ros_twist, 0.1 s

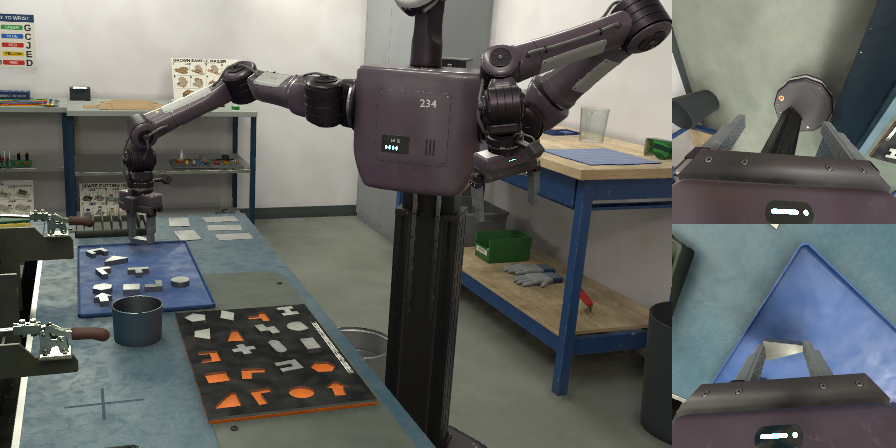R 109 -719 44, 0 0 -100, 17 99 0, 53. L 267 233 281, -25 8 -96, 64 -73 -23, 110. Base. Camera 1763 435 621, -91 -34 -26, -36 93 4

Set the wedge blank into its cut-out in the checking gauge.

right_twist: {linear: {x: 0.113, y: 0.137, z: 0.038}, angular: {x: 0.03, y: 0.03, z: 0.67}}
right_gripper: {position: 0.043}
left_twist: {linear: {x: -0.001, y: 0.004, z: -0.001}, angular: {x: 0.00, y: 0.00, z: 0.00}}
left_gripper: {position: 0.110}
cmd_vel: {linear: {x: 0.000, y: 0.000}, angular: {z: 0.00}}
